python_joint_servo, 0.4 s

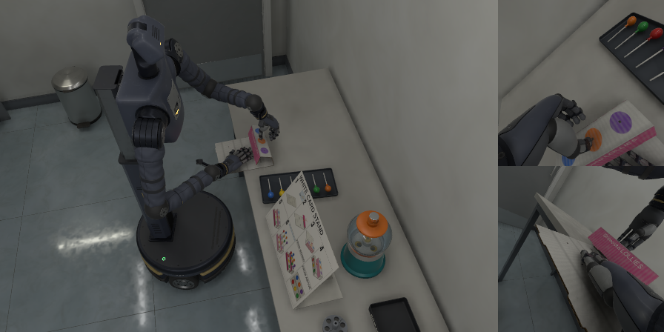R joints -6 20 -51 98 13 -20 -7, 318 53 711, 21 29 -93, 54 76 36, 31, tips 55 104 74, 27 144 96, 4 155 100, -18 146 96, -40 122 86. L joints 21 21 -37 108 13 -98 53, 466 130 840, -27 -6 -96, -93 -23 28, 33, tips 14 -22 125, 21 -69 125, 4 -70 125, -13 -70 122, -28 -72 110. Torso joints 752. Base. Camera 539 -1342 2453, -7 63 -78, 100 4 -6
right.servo_j([-0.113, 0.355, -0.890, 1.714, 0.232, -0.358, -0.122])
right.gripper.move(0.031)
right.move_thumb(0.055, 0.104, 0.074)
right.move_index(0.027, 0.144, 0.096)
right.move_middle(0.004, 0.155, 0.100)
right.move_ring(-0.018, 0.146, 0.096)
right.move_little(-0.040, 0.122, 0.086)
left.servo_j([0.365, 0.363, -0.652, 1.878, 0.228, -1.713, 0.921])
left.gripper.move(0.033)
left.move_thumb(0.014, -0.022, 0.125)
left.move_index(0.021, -0.069, 0.125)
left.move_middle(0.004, -0.070, 0.125)
left.move_ring(-0.013, -0.070, 0.122)
left.move_little(-0.028, -0.072, 0.110)
torso.move(0.752)
base.move(0.000, 0.000, 0.000)

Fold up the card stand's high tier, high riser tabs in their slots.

right.servo_j([-0.098, 0.336, -0.891, 1.693, 0.228, -0.449, -0.118])
right.gripper.move(0.015)
right.move_index(0.026, 0.138, 0.103)
right.move_middle(0.005, 0.133, 0.120)
right.move_ring(-0.017, 0.142, 0.100)
right.move_little(-0.040, 0.123, 0.085)
left.servo_j([0.335, 0.377, -0.679, 1.902, 0.160, -1.663, 0.946])
left.gripper.move(0.030)
left.move_thumb(0.015, -0.025, 0.125)
left.move_middle(0.004, -0.071, 0.125)
left.move_ring(-0.013, -0.070, 0.121)
left.move_little(-0.028, -0.072, 0.109)
torso.move(0.751)
